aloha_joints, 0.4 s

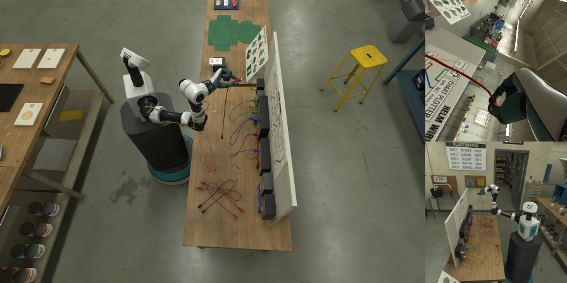R joints 99 36 93 59 -104 -75, 503 -395 729, 94 -25 -21, 27 96 7, 3, tips 15 35 124, 16 60 125, 7 45 62, -10 43 56, -22 42 51. Torso joints 324. Base. Camera 207 -1106 1562, 10 46 -88, 95 -30 -5
[1.723, 0.631, 1.620, 1.033, -1.813, -1.312, 0.03, 0.015, 0.035, 0.124, 0.016, 0.060, 0.125, 0.007, 0.045, 0.062, -0.010, 0.043, 0.056, -0.022, 0.042, 0.051, 0.324, 0.000, 0.000, 0.000]

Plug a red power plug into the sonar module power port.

[1.773, 0.615, 1.551, 0.969, -1.870, -1.364, 0.00, 0.019, 0.067, 0.109, 0.023, 0.027, 0.107, 0.007, 0.045, 0.062, -0.011, 0.043, 0.056, -0.022, 0.042, 0.051, 0.324, 0.000, 0.000, 0.000]
